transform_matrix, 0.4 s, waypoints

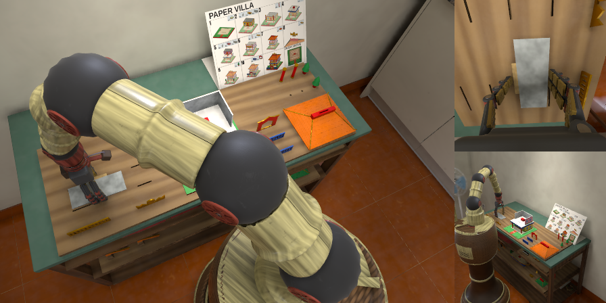R 645 136 32, 0 1 -100, -90 43 0, 87. Base. Camera 120 173 984, 27 -39 -88, -76 -65 6
matrix: -0.435 -0.900 0.000 0.645 -0.900 0.435 0.010 0.136 -0.009 0.004 -1.000 0.032; gripper: 0.087
base: 0.000 0.000 0.000

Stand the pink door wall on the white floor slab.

matrix: -0.435 -0.900 0.000 0.644 -0.900 0.435 0.007 0.136 -0.007 0.003 -1.000 0.032; gripper: 0.079
